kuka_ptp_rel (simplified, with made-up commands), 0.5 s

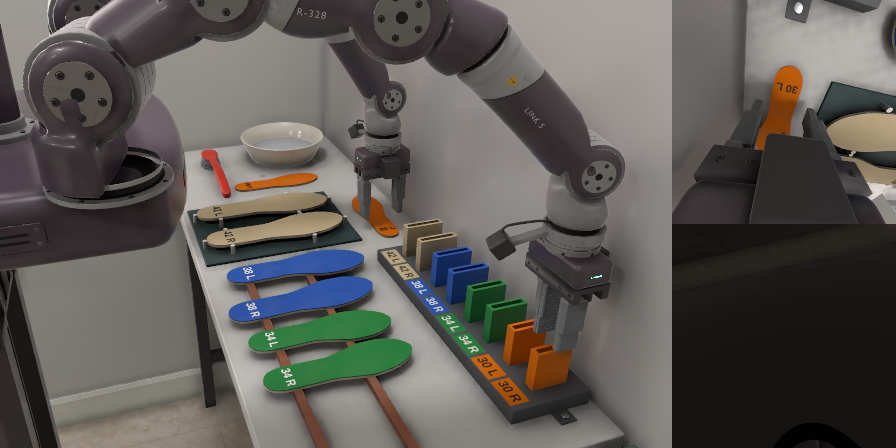R joints 15 56 31 48 0 45 -16, 556 -324 104, 1 0 -100, 0 -100 0, 30. L joints 2 62 29 55 1 34 -90, 543 200 38, 0 -1 -100, -100 -4 0, 59. Torso joints 807. Base. Camera 75 -867 598, 30 84 -46, 94 -33 0

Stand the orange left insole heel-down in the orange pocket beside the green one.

L: PTP_REL {A1 0.59, A2 0.60, A3 -0.11, A4 -0.38, A5 -0.37, A6 -0.06, A7 -1.31}
